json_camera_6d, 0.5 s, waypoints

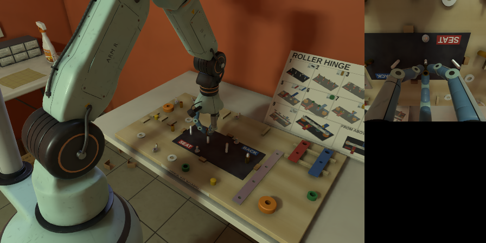R 92 29 942, 4 82 57, -31 -53 79, 8, tips 0 -11 146, 11 6 147, -10 6 146. Base. Camera 650, -4 -82 -57
{"arm": {"position": [0.092, 0.029, 0.942], "rotation": [-0.949, 0.211, -0.235, -0.313, -0.530, 0.788], "gripper": 0.008, "thumb": [0.000, -0.011, 0.146], "index": [0.011, 0.006, 0.147], "middle": [-0.010, 0.006, 0.146]}, "base": [0.000, 0.000, 0.000]}

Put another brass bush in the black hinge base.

{"arm": {"position": [0.093, 0.038, 0.949], "rotation": [-0.949, 0.211, -0.236, -0.313, -0.530, 0.788], "gripper": 0.000, "thumb": [0.000, -0.002, 0.142], "index": [-0.003, -0.002, 0.139], "middle": [0.003, -0.001, 0.139]}, "base": [0.000, 0.000, 0.000]}
